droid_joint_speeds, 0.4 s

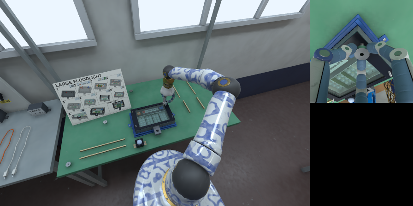R joints 53 69 67 89 -66 70 -172, 565 -125 900, -1 0 -100, -94 -33 1, 21, tips 0 -17 147, 17 9 146, -16 9 146. Torso joints 585. Base. Camera 14 128 1605, 61 -19 -77, -29 -96 0

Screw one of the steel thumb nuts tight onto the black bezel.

[0.00, 0.02, -0.01, -0.01, -0.01, -0.01, 0.00, 0.96, 0.000, 0.000, 0.000, 0.000, 0.000, 0.000, 0.000, 0.000, 0.000, -0.001, 0.000, 0.000, 0.000]
